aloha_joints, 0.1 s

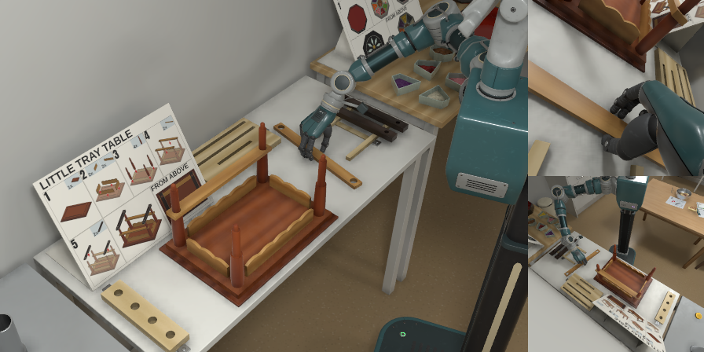R joints 76 65 -111 91 121 -29 -60, 493 -258 15, -1 0 -100, 50 86 0, 35, tips 16 24 124, 22 74 126, 4 74 126, -10 40 66, -21 39 60. Torso joints 699. Base. Camera 83 1264 1308, 27 -70 -66, -93 -36 1
[1.327, 1.137, -1.946, 1.590, 2.116, -0.507, -1.052, 0.37, 0.016, 0.024, 0.124, 0.022, 0.074, 0.126, 0.004, 0.074, 0.126, -0.010, 0.040, 0.066, -0.021, 0.039, 0.060, 0.699, 0.000, 0.000, 0.000]

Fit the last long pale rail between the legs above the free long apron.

[1.327, 1.137, -1.946, 1.590, 2.116, -0.507, -1.052, 0.28, 0.016, 0.028, 0.124, 0.021, 0.069, 0.126, 0.004, 0.069, 0.126, -0.010, 0.040, 0.066, -0.021, 0.039, 0.060, 0.699, 0.000, 0.000, 0.000]
